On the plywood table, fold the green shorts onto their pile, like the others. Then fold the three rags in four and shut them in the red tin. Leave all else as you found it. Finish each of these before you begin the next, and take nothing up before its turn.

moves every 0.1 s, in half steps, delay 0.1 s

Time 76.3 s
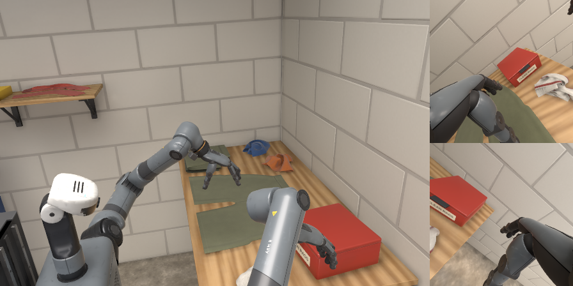C522 R545654418500600500598500519096t517487622i529606624m506607625r482607621e492636334 L496646512500600500402500480096t517513622i529394623m506393625r482393621e407655534

hold
L494494513500492500500
L484482534502480498500
L478476549504472497500e474480499
L475474554504468497500e463466497
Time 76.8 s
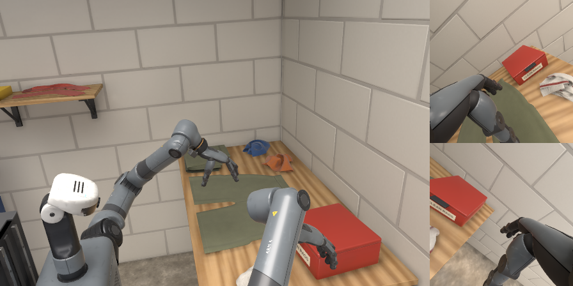C522 R545654418500600500598500519096t517487622i529606624m506607625r482607621e492636334 L493643519501600501405501467096t517513622i529394623m506393625r482393621e404654534

L475474552504468497500e469472496
L476474550504470497500
L479474551504470497500
L479474551504470499500
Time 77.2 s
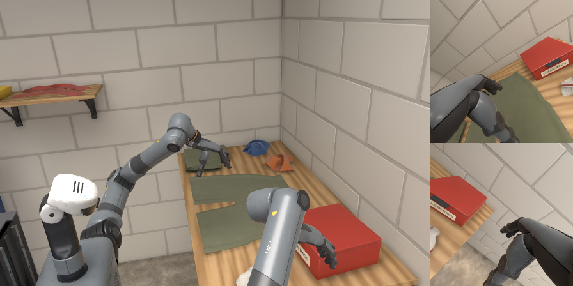C522 R545654418500600500598500519096t517487622i529606624m506607625r482607621e492636334 L488637530503600504416504447096t517513622i529394623m506393625r482393621e399649534

L477474554504470499500
L475474552506468497500
L477474552506470497500
L479474551504470497500
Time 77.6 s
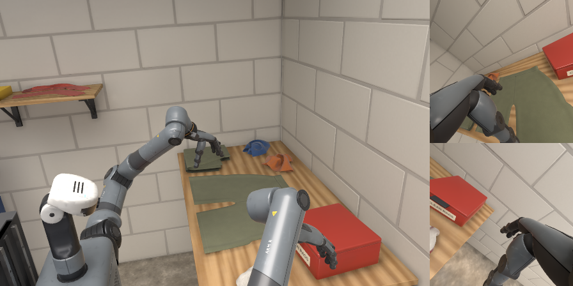C522 R545654418500600500598500519096t517487622i529606624m506607625r482607621e492636334 L483631542503600507430507429096t517513622i529394623m506393625r482393621e397646533

L479474551504470497500
L477474552504468497500
L477476552504468497500
L477474552504470497500
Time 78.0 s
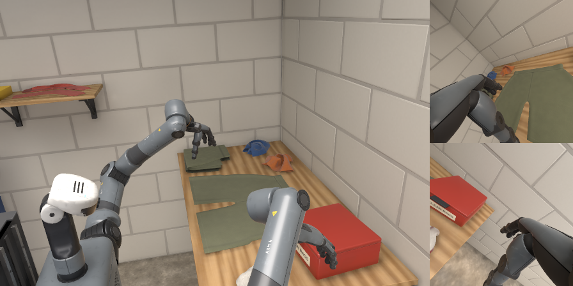C522 R545654418500600500598500519096t517487622i529606624m506607625r482607621e492636334 L478626553503599510449510415096t517513622i529394623m506393625r482393621e395640531

L479476551504470499500
L479474551506470499500
L478474549506470497500
L479474551504470497500
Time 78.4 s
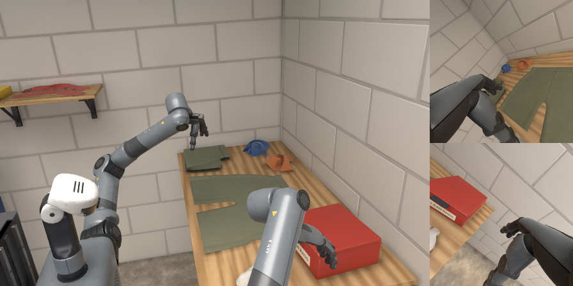C522 R545654418500600500598500519096t517487622i529606624m506607625r482607621e492636334 L473620565502599513470513406096t517513622i529394623m506393625r482393621e391630527

L477474554504470497500
L477474552504470497500
L479476551504470497500
L479474553504470497500
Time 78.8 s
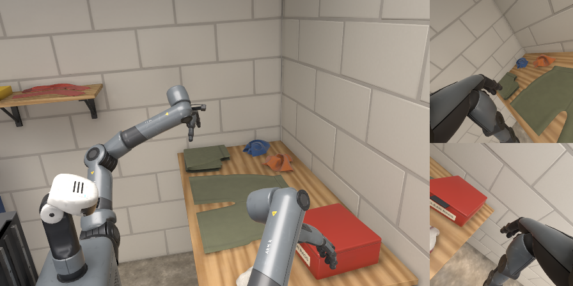C522 R545654418500600500598500519096t517487622i529606624m506607625r482607621e492636334 L468615576500599516492515402096t517513622i529394623m506393625r482393621e391617519

L485480538504478497500
L494490517
L498498502502498500500
hold
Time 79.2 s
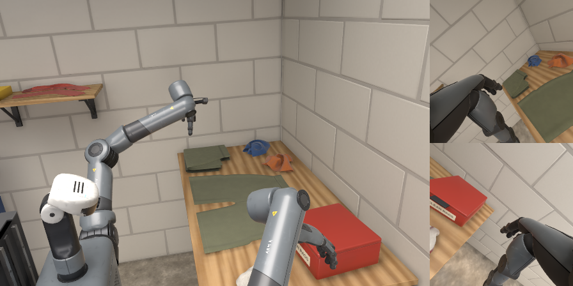C522 R545654418500600500598500519096t517487622i529606624m506607625r482607621e492636334 L466612581499599517502517401096t517513622i529394623m506393625r482393621e393613516

hold
R500494500 L500496500
R500482500e500482500 L500484500e500482500
R500468500e500466498 L500466500e498466502
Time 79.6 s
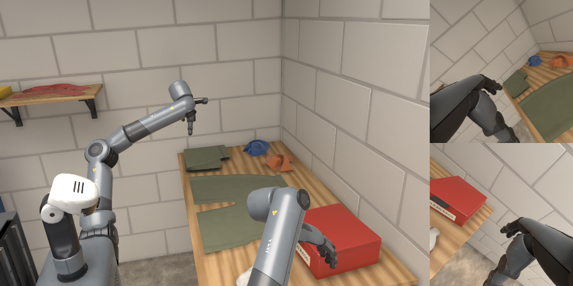C522 R545652418500600500598501519096t517487622i529606624m506607625r482607621e492635334 L467611581499598517502517402096t517513622i529394623m506393625r482393621e393612516

R498454498e500456498 L500452498e500454500
R498446498e500452502 L498446498e505450495
R500448500e498454502 L500448500e505452493
R500456500e500458502 L500456500e502458498
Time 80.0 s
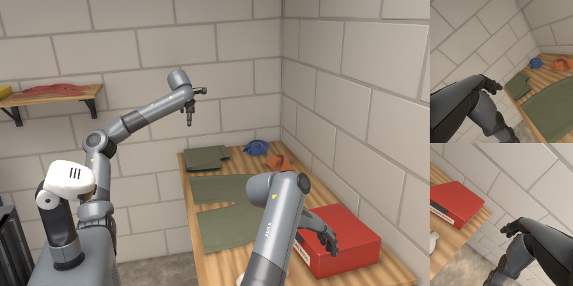C522 R545641418500600500598500519096t517487622i529606624m506607625r482607621e492625335 L466600581499598517502517402096t517513622i529394623m506393625r482393621e394602515

R500462500e500462500 L500462500e498462502
R500464500e500462498 L500464500e498462502
R500460500e500458500 L500460500e500458500
R500460500e500458500 L500460500e500458500
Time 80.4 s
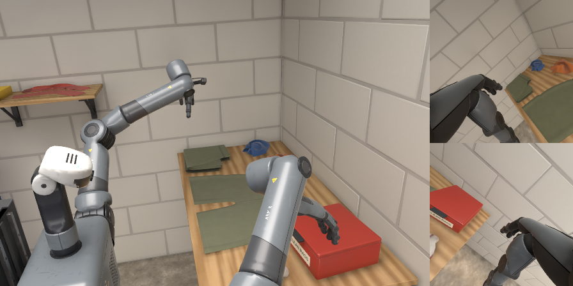C522 R545633418500600500598500519096t517487622i529606624m506607625r482607621e492616335 L466591581499598517502517402096t517513622i529394623m506393625r482393621e394593515

R500470498e500464498 L500468498e495466507
R500484500e501478496 L500484498e495482509
R500496500
L500502502
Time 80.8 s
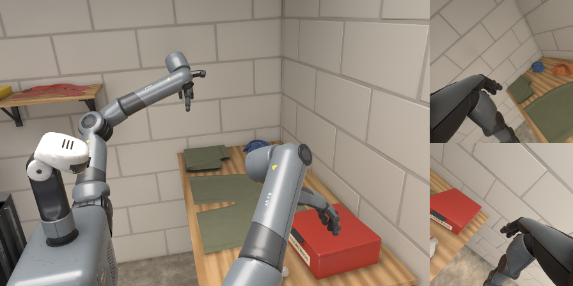C522 R545629418500600500598500519096t517487622i529606624m506607625r482607621e492611334 L466587581499598517502517402096t517513622i529394623m506393625r482393621e393588516

hold
hold
hold
B500500498
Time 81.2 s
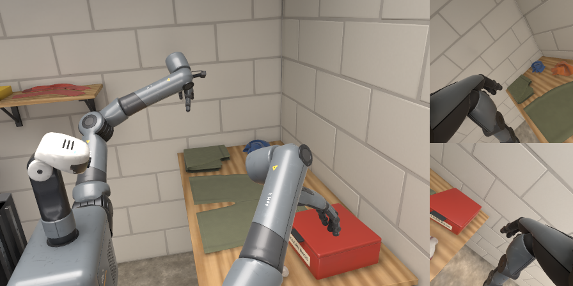C522 R545629418500600500598500519096t517487622i529606624m506607625r482607621e492611334 L466587581499598517502517402096t517513622i529394623m506393625r482393621e393588516

B500500493
B500500485
B500500477
R501500496 L503498496 B500500471
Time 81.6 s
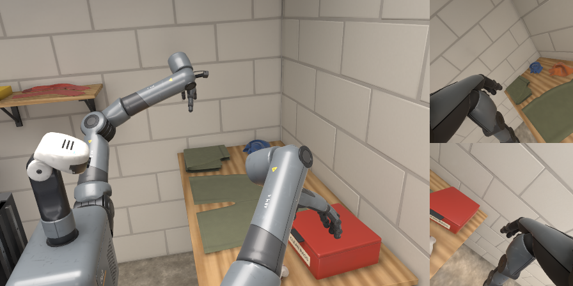C522 R546629412500600500599500516096t517487622i529606623m506607625r482607621e489611330 L473588579500599517498517402096t517513622i529394623m506393625r482393621e397588516

B500500466
B500500461
B500500455
B500500449
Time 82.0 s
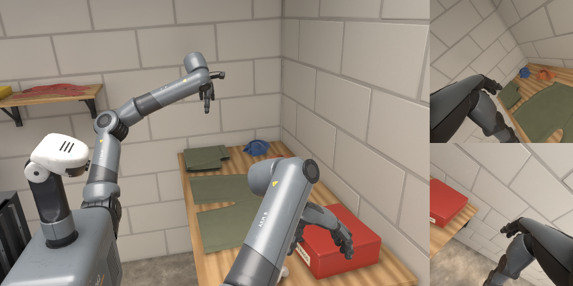C522 R546629394500600500600500504096t517487622i529606623m506607625r482607621e480611320 L493587568502598517487517402096t517513622i529394623m506393625r482393621e410588515

R499500496 B500500444
L501498496 B500500440
B500500435
B500500430
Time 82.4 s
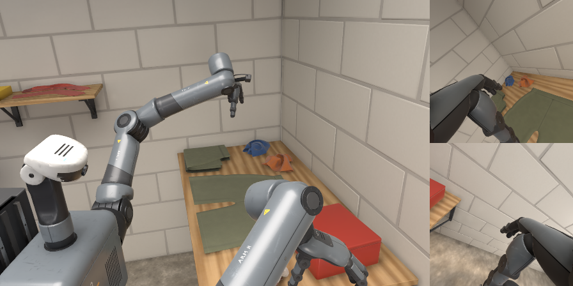C522 R542629367500600500599500486096t517487622i529606623m506607625r482607621e464611305 L521587547505598517470517406096t517513622i529394623m506393625r482393621e430588510

B500500427
B500500425
B500500421
R498498498 L500498498 B500500418
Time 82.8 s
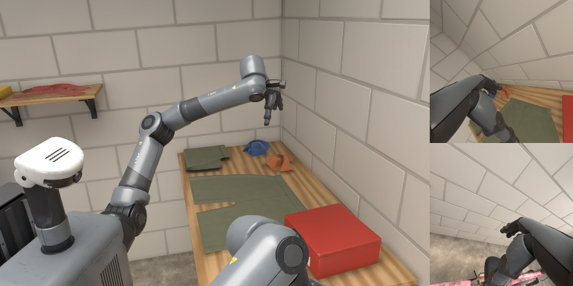C522 R530629335500600500594500465096t517487622i529606623m506607625r482607621e440611292 L549587515508599515450517415096t517513622i529394623m506393625r482393621e453588498

B500500416
B500500415
B500500413
B500500412
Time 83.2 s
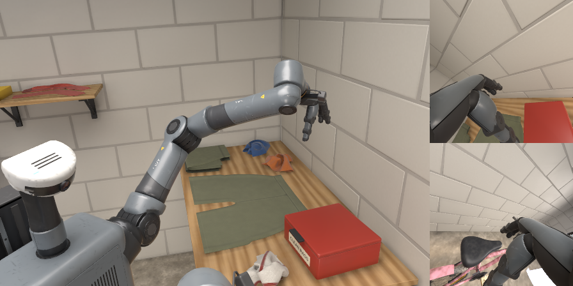C522 R508629302500600500582500442096t517487622i529606623m506607625r482607621e410611283 L573587472512598513430517431096t517513622i529394623m506393625r482393621e475588480

B500500413
B500500414
B500500415
B500500416
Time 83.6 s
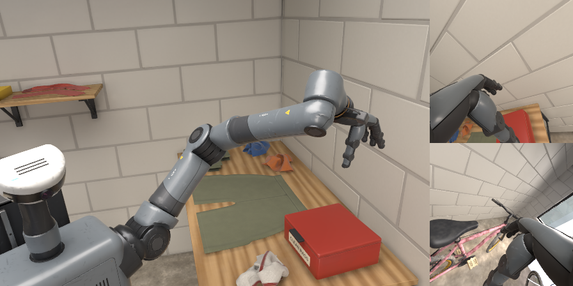C522 R478629276500600500564500423096t517487622i529606624m506607625r482607621e379611283 L584587423515598509415517451096t517513622i529394623m506393625r482393621e491588456

B500500418
B500500420
B500500423
B500500427
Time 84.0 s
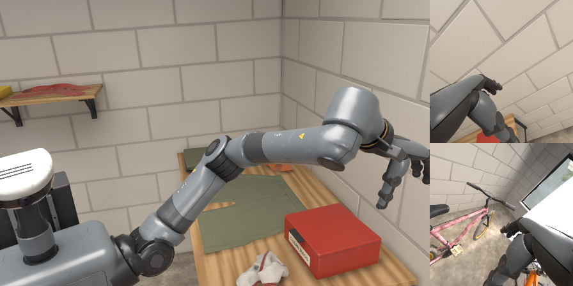C522 R445629259500600500544500410096t517487622i529606624m506607625r482607621e351611289 L583587377516598505405517473096t517513622i529394623m506393625r482393621e501588431

L500500502 B500500431
B500500436
R502500502 B500500440
L500500502 B500500445
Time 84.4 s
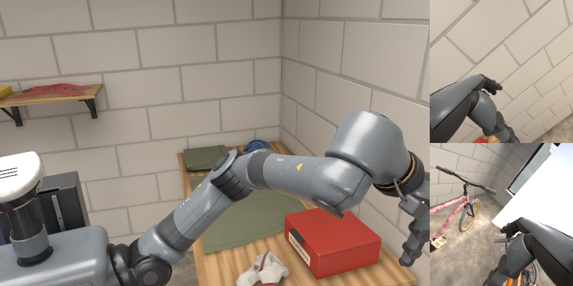C522 R416629252500600500526500403096t517487622i529606623m506607625r482607621e329611300 L574587340517598502402517492096t517513622i529394623m506393625r482393621e505588410

B500500450
B500500455
L500500502 B500500460
B500500467
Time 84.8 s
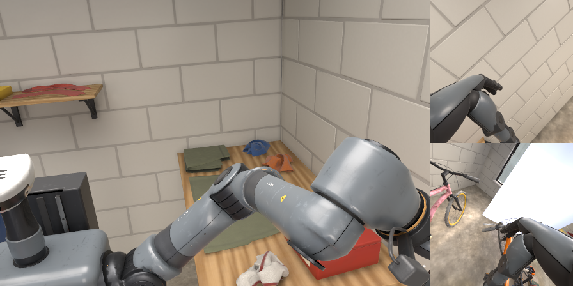C522 R395629250500600500512500401096t517487622i529606624m506607625r482607621e315611309 L564587316517598500402517505096t517513622i529394623m506393625r482393621e504588394

L503500504 B500500473
R502498502 B500500480
B500500486
R504500499 L502500502 B500500493
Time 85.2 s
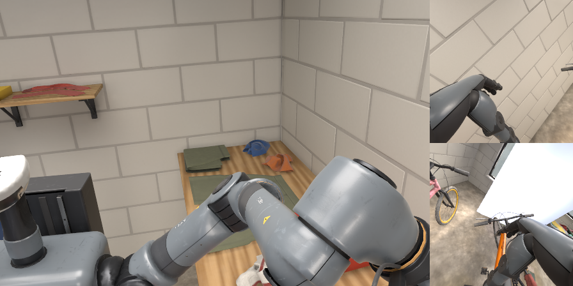C522 R385629250500600500505500400096t517487622i529606624m506607625r482607621e310611315 L558587305517598498402517512096t517513622i529394623m506393625r482393621e504588387

R502500500 B499500498
B495500500
B489500500
L499498506 B482500500
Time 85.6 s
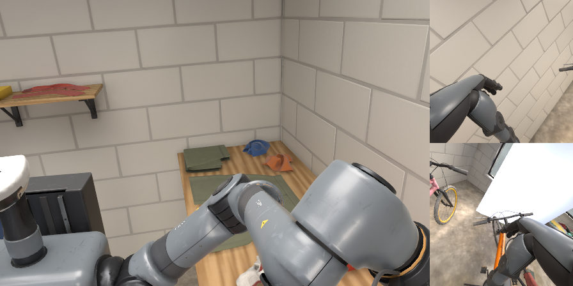C522 R384629251500600501505501400096t517487622i529606623m506607625r482607621e309611317 L558588306517599499402517512096t517513622i529394623m506393625r482393621e504588388

B476500500
B470500500
B464500500
B458500500
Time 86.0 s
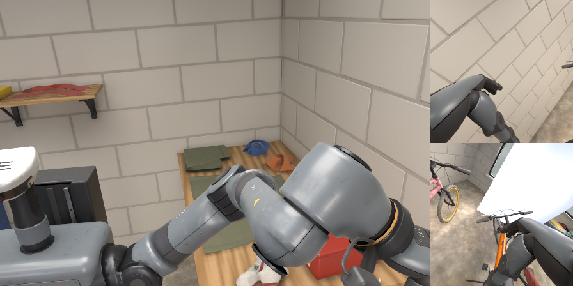C522 R384629264500600501505501400096t517487622i529606623m506607625r482607621e309611329 L557588319517598498402517512096t517513622i529394623m506393625r482393621e503588401

B453500500
B449500500
B444500500
B441500500
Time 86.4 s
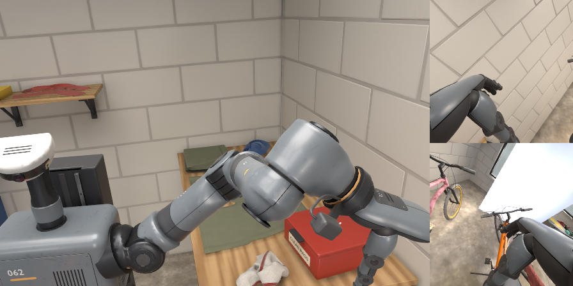C522 R382629286500600500505500400096t517487622i529606623m506607625r482607621e307611351 L556587341517598498402517512096t517513622i529394623m506393625r482393621e502588423

B437500499
B434500499
B431500499
B429500500
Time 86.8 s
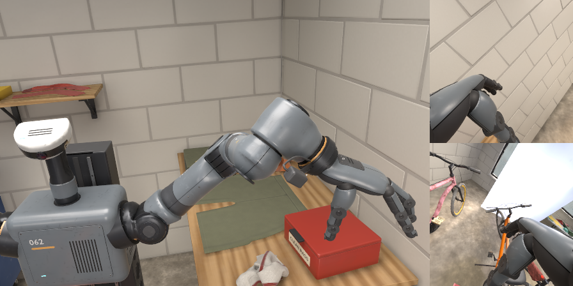C522 R381629315500600500505500400096t517487622i529606623m506607625r482607621e306611380 L554587369517598498402517513096t517513622i529394623m506393625r482393621e501588451

B428500500
B427500500
B425500499
B427500499
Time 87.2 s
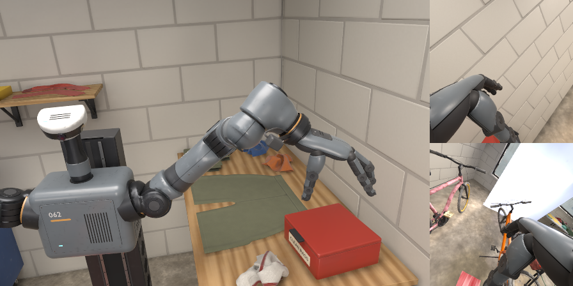C522 R379629346500600500505500400096t517487622i529606623m506607625r482607621e304611412 L552587401517598498402517513096t517513622i529394623m506393625r482393621e499589483

B427500499
B429500500
L500500498 B430500500
B432500500
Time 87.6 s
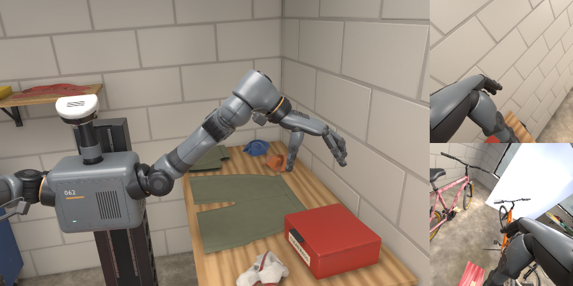C522 R377629378500600500505500400096t517487622i529606624m506607625r482607621e303611443 L551587432517598498402517513096t517513622i529394623m506393625r482393621e497588514

B436500500
B438500500
B442500499
B446500499
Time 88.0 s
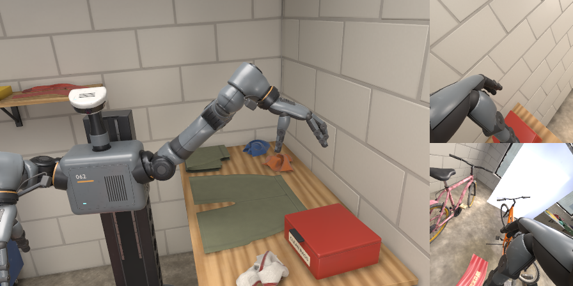C522 R376628405500600500504500400096t517487622i529606624m506607625r482607621e301611470 L549587459517598498402517513096t517513622i529394623m506393625r482393621e496588540

B451500499
B457500500
B462500500
B468500500
